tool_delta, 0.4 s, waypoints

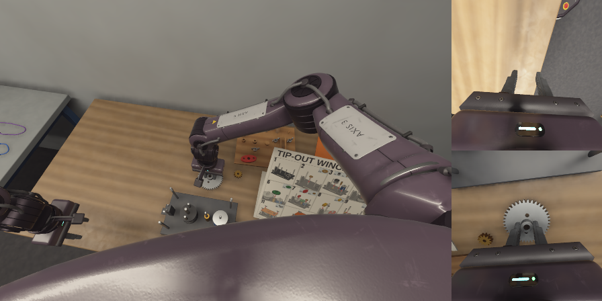R -60 739 308, 0 100 1, -98 0 19, 25. L -448 653 98, 0 100 0, -9 0 -100, 39. Base. Head -10 60. Camera 1615, 0 87 50, 100 0 0

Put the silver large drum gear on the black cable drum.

R530507404500500497475 L500500500 B500500500
